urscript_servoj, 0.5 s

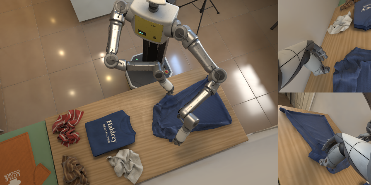R joints 77 3 -86 104 46 -60 49, 391 299 940, -1 -4 -100, 25 97 -4, 32, tips 15 27 134, 25 75 135, 7 75 135, -11 75 131. L joints 46 73 -54 88 68 -47 26, 708 508 949, -4 0 -100, -100 8 4, 32, tips 15 -27 135, 25 -75 135, 7 -75 136, -11 -75 132. Torso joints 772. Base. Camera 993 332 2459, -30 -14 -94, -42 91 0
servoj([1.3352, 0.0524, -1.4952, 1.8198, 0.7949, -1.0518, 0.8571]) # right
rq_move(176) # right
set_thumb([0.015, 0.027, 0.134]) # right
set_index([0.025, 0.075, 0.135]) # right
set_middle([0.007, 0.075, 0.135]) # right
set_ring([-0.011, 0.075, 0.131]) # right
servoj([0.7967, 1.2751, -0.9438, 1.5361, 1.1854, -0.8193, 0.4485]) # left
rq_move(177) # left
set_thumb([0.015, -0.027, 0.135]) # left
set_index([0.025, -0.075, 0.135]) # left
set_middle([0.007, -0.075, 0.136]) # left
set_ring([-0.011, -0.075, 0.132]) # left
set_torso([0.772])
set_base([0.000, 0.000, 0.0000])

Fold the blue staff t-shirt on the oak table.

servoj([1.2311, -0.0144, -1.5610, 1.7247, 0.6293, -1.0180, 0.9135]) # right
set_thumb([0.015, 0.026, 0.134]) # right
servoj([0.7365, 1.1560, -0.9406, 1.4500, 0.8837, -0.8110, 0.7948]) # left
set_base([0.000, 0.000, 0.0001])
